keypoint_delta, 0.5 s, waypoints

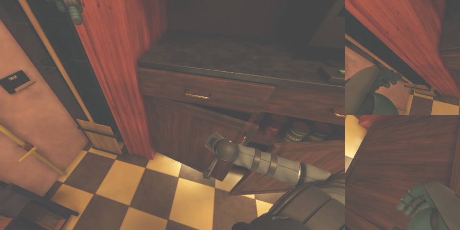R 210 567 339, 58 79 20, -57 23 79, 29, tips 15 25 125, 21 69 125, 4 69 125, -12 69 122, -27 71 109. L -189 52 338, 0 100 0, 44 0 -90, 96, tips 15 12 123, 21 -106 124, 4 -106 125, -13 -107 122, -28 -104 102. Camera 717, 0 71 70, 100 0 0

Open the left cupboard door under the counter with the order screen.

R512539470531450549540436547t500501500i500500500m500500500r500500500l500500500 L500500500500500501500500501
